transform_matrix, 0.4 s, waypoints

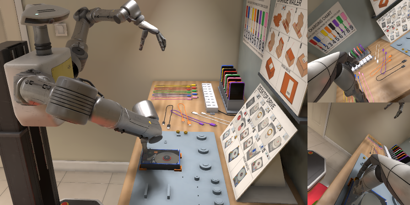R 469 -125 50, 0 3 -100, -1 100 3, 1, tips 18 38 123, 19 62 124, 7 48 68, -11 46 60. L 451 419 336, 0 0 -100, -100 0 0, 104, tips 9 10 133, 25 -112 135, 6 -113 135, -11 -113 131. Base. Camera 605 -1132 662, -9 92 -38, 100 9 -2
right matrix: -1.000 -0.011 -0.001 0.469 -0.011 1.000 0.028 -0.125 0.001 0.028 -1.000 0.050; gripper: 0.001; thumb: 0.018 0.038 0.123; index: 0.019 0.062 0.124; middle: 0.007 0.048 0.068; ring: -0.011 0.046 0.060
left matrix: 0.000 -1.000 0.003 0.451 -1.000 0.000 -0.002 0.419 0.002 -0.003 -1.000 0.336; gripper: 0.104; thumb: 0.009 0.010 0.133; index: 0.025 -0.112 0.135; middle: 0.006 -0.113 0.135; ring: -0.011 -0.113 0.131
base: 0.000 0.000 0.000

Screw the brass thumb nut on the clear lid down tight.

right matrix: -0.995 0.102 0.002 0.468 0.102 0.994 0.039 -0.126 0.002 0.039 -0.999 0.049; gripper: 0.000; thumb: 0.021 0.062 0.111; index: 0.024 0.040 0.110; middle: 0.007 0.048 0.069
left matrix: 0.001 -1.000 0.004 0.452 -1.000 -0.001 -0.001 0.419 0.001 -0.004 -1.000 0.335
